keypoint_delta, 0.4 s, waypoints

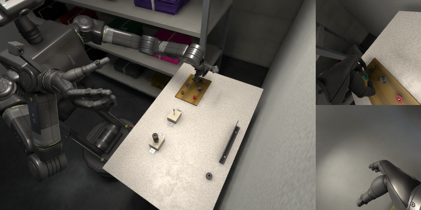R -150 287 294, 97 -10 23, 22 -4 -97, 96, tips 15 -12 123, 21 106 124, 4 106 125, -13 107 122, -28 104 102. L 144 731 677, -19 98 -5, -68 -17 -71, 21, tips 17 -22 107, 17 -72 107, 6 -43 74, -10 -40 66, -21 -39 60. Base. Camera 1652, -9 81 58, 99 11 0

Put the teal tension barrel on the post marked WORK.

R500500500499499501499499501 L500511508500500499500500499t500501500i500500501m500500500r500500500l500500500 B501501500
